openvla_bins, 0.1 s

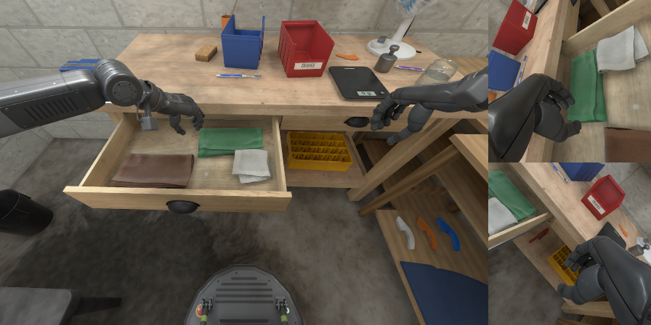R 317 -69 405, -1 59 81, -29 -78 56, 30, tips 15 24 125, 21 69 126, 4 69 126, -13 70 122, -27 72 109. L -168 -104 556, -8 44 89, -86 42 -29, 29, tips 15 -25 124, 21 -69 125, 4 -69 126, -13 -70 121, -27 -72 109. Base. Head 0 46. Camera 1269, 0 -59 -81

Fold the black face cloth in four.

128 128 128 128 128 128 79 128 128 128 128 128 128 128 128 128 128 128 128 128 128 128 127 128 119 126 124 117 80 128 128 128 128 128 128 128 128 128 128 128 128 128 128 128 128 128 128 128 128
